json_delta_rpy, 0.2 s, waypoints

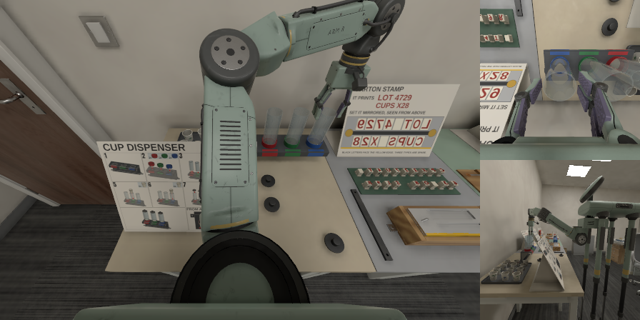R 702 -296 245, 0 0 -100, 1 100 0, 64. Base. Head 0 50. Camera 233 0 555, 64 0 -77, 0 -100 0

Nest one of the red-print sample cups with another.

{"arm": {"position": {"x": 2.0, "y": 4.0, "z": 23.0}, "rotation": {"roll": 0.1, "pitch": 0.1, "yaw": 0.0}, "grip": 0.20}, "base": {"forward": -0.1, "left": -0.2, "turn_left": 0.0}}
